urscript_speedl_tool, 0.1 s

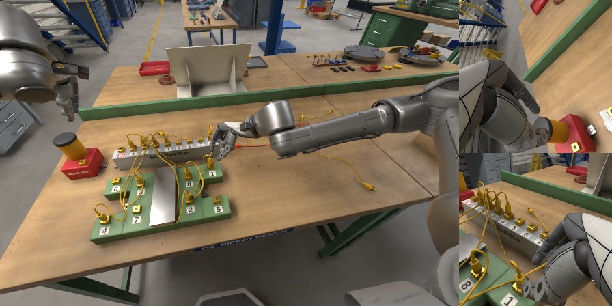R -43 430 415, -46 85 -25, -53 -4 85, 15, tips 15 30 134, 16 75 135, 7 47 75, -11 45 68. L -433 281 427, -29 95 -10, 33 0 -95, 13, tips 15 -30 134, 17 -71 135, 7 -47 80, -11 -43 71. Base. Head -9 46. Camera 535, 0 72 69, 100 0 0

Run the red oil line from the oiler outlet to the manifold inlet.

speedl(in_tool([-0.048, -0.027, -0.185, 0.02, -0.27, 0.26]), a=5) # right
rq_move(223) # right
set_thumb([0.000, 0.000, 0.000]) # right
set_index([0.000, 0.000, 0.000]) # right
set_middle([0.000, 0.000, 0.000]) # right
set_ring([0.000, 0.000, 0.000]) # right
speedl(in_tool([0.000, 0.000, 0.000, 0.00, 0.00, 0.00]), a=5) # left
rq_move(223) # left
set_thumb([0.000, 0.000, 0.000]) # left
set_index([0.000, 0.000, 0.000]) # left
set_middle([0.000, 0.000, 0.000]) # left
set_ring([0.000, 0.000, 0.000]) # left
set_base([0.000, 0.000, 0.00])
set_head([0.00, 0.00])
